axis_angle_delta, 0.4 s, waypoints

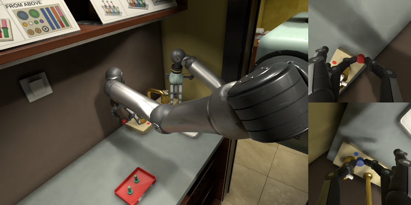R 644 -215 110, 16 0 -99, -68 73 -11, 16, tips 0 -16 144, 23 86 141, 0 17 146, -23 89 140. L 693 123 108, -1 0 -100, 82 58 -1, 16, tips 0 20 145, 23 -81 144, 0 -13 147, -23 -83 143. Base. Camera 13 564 664, 62 -60 -51, -73 -68 -9

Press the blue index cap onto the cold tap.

right position: 6.2 -0.1 2.9; rotation: -0.12 0.32 0.94 19.7; gripper: 0.1; thumb: 0.0 1.4 -0.6; index: 0.0 -0.9 0.4; middle: 0.0 -2.2 -0.9; ring: 0.0 -0.4 0.2
left position: 0.1 -9.4 3.2; rotation: -0.28 0.94 0.18 0.2; gripper: 0.1; thumb: 0.0 -1.5 -0.6; index: 0.0 0.4 0.2; middle: 0.0 2.2 -1.1; ring: 0.0 0.4 0.2
base: 0.0 0.0 0.0
